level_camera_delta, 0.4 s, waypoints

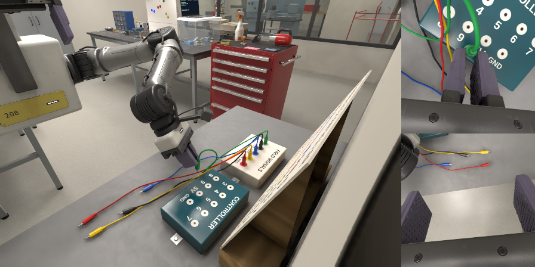R -272 52 356, 31 91 -28, -67 0 -74, 94. L -28 352 407, 48 87 -13, -25 0 -97, 10. Camera 481, 0 55 83, 100 0 0

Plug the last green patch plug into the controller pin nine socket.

R501501500 L526535496497505491490
